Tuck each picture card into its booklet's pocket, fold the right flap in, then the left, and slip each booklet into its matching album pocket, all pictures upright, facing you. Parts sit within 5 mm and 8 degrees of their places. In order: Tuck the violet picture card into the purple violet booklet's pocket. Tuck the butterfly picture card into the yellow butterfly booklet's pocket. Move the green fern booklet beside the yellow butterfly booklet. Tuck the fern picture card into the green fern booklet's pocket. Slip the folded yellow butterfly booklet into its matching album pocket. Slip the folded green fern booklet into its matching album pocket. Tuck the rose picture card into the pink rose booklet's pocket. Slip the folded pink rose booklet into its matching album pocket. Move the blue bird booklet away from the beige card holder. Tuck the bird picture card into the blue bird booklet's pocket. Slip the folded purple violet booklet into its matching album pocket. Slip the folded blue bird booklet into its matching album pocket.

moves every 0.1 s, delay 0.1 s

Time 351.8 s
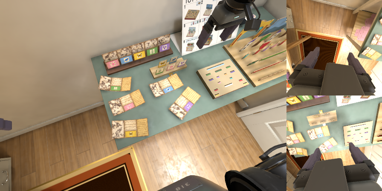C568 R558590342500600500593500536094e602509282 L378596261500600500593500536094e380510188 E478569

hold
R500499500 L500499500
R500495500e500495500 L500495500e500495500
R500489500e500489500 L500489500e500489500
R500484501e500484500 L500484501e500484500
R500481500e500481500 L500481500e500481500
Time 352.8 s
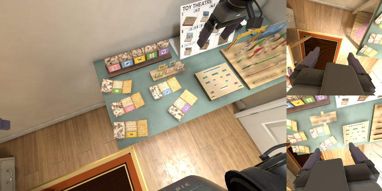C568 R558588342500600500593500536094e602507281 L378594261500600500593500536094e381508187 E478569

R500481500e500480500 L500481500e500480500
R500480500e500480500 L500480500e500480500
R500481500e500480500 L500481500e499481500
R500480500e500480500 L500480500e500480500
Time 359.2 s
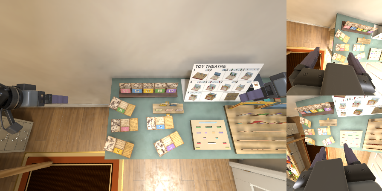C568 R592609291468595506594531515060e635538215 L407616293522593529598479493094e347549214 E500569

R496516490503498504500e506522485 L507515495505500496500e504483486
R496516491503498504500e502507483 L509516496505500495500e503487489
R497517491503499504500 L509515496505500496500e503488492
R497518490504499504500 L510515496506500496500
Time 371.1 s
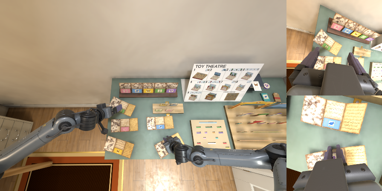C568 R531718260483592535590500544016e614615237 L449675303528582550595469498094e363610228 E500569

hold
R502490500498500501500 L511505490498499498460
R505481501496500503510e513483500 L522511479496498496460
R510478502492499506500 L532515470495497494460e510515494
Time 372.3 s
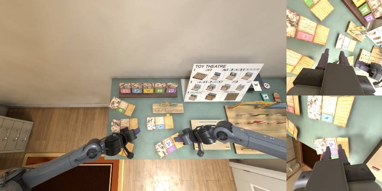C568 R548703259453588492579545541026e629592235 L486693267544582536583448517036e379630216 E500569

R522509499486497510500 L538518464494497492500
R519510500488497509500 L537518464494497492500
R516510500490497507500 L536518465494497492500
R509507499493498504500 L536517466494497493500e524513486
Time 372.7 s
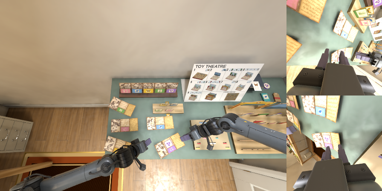C568 R556706259444579476571561535026e628594237 L501700253551580532577441525036e387636210 E500569

L533516469495497493500e524511488
R500500500 L527512475496498494500e519508489
L519509481497499496500e514506492
L509504491
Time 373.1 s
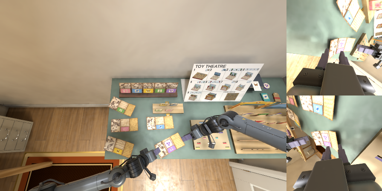C568 R558708259442577472569564533026e626595239 L515706240558577528570436533036e398642203 E500569

L503502497
L500500500
hold
hold
hold
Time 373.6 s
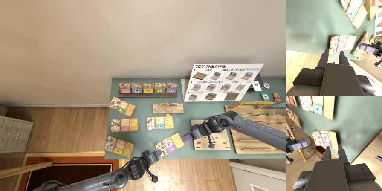C568 R557707259442577472569564533026e626595239 L515707239558577528569436533036e399642202 E500569

R495509498 L504507503500499500500
R490517497500499501500 L508514505
R489516496 L508514505500499500500
R491510497 L507511504
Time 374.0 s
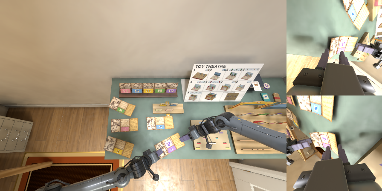C568 R554713258442576472568565534026e623599241 L518711241558577528569436534036e403643203 E500569

R492500496 L507506503
R491490496 L506502502
R488484495 L504500501
R484482492
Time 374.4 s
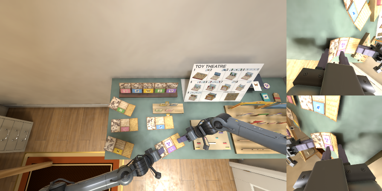C568 R551711257442576472569564534026e623599241 L520713242558577528569436534036e405644203 E500569

R480486490
R478492489 L500500500
R476500488
R477507488
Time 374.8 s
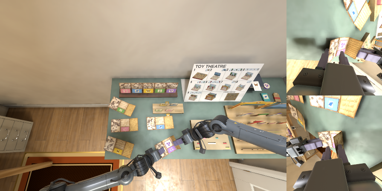C568 R542706252442576472569564534026e624599239 L521713242558577528569436534036e405644203 E500569

R480513489
R483516492e489513507
R489516494
R494513498
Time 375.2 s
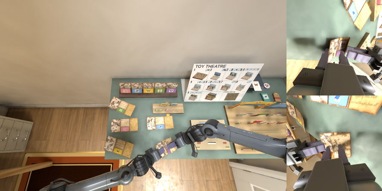C568 R533712248442576472569565534026e619605242 L520713242558577528569436534036e405644203 E500569

R498508498
hold
hold
hold
R504493503
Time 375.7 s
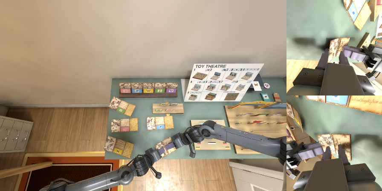C568 R532714247442576472569565534026e618607242 L521713242558577528569436534036e405644203 E500569

R510485506
R520481510
R526481512 L501498500
R530481515 L505490502
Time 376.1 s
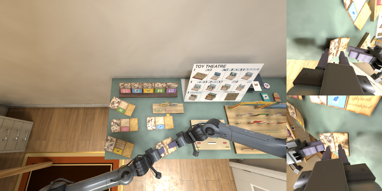C568 R539708251442577472569564534026e623600240 L520713242558577528569436534036e405644203 E500569

R529481514 L509482505
R523485512 L515481508
R516490508 L518484510e514504508
R508495504 L521490511e518505510
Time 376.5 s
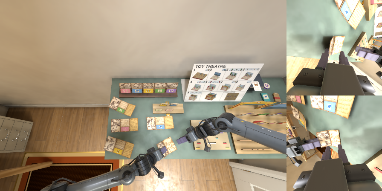C568 R550701256442576472569565534026e628593238 L525706244558577528569436534036e409646205 E500569

L523496512e522505509
L523503511e523505508
L521509511
L518514510
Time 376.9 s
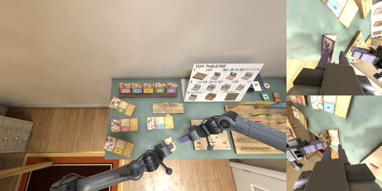C568 R551700257442576472569565534026e628593237 L534705248558577528569436534036e417647208 E500569

L515517507
L510516505
L505512503
L502507501
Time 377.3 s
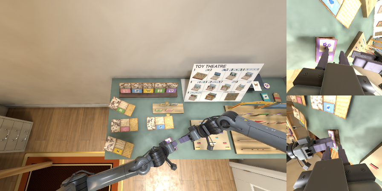C568 R551700257442576472569564534026e628593237 L541712252558577528569436534036e426648210 E500569

hold
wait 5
L499501499
hold
hold
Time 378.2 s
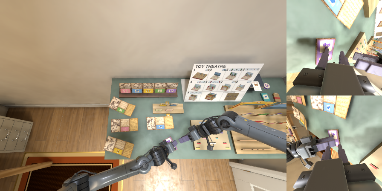C568 R551700257442576472569565534026e628593237 L541713252558577528569436534036e426648210 E500569

hold
R507495503503506496500 L496493501501500501500
R514491506506512492500 L493487504502500503524
R518489506506515491500 L494487513506500506500e498499513
R517489507506515491500 L495490524511500510500
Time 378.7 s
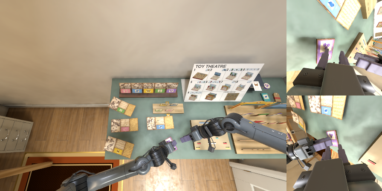C568 R554698258445581480575559530026e631590233 L539710253556577529570437533036e424648210 E500569

R517489508507515490500 L495491530513500512500
R517489507507515491500 L495492529512501513500
R517489507506515491500 L494493529512501513500
R516489508506514491500 L494493529512500513500
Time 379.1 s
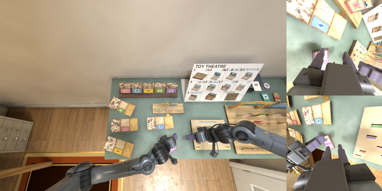C568 R561693261454589500588545516026e635581223 L537706264543579543580445522060e428647220 E500569

R515490507506513492500 L494493529512500513500e516492533
R514491505506512493500 L495492529512500512500e517490534
R508495503503508495500 L494492530513500512500
L494493528513500512500
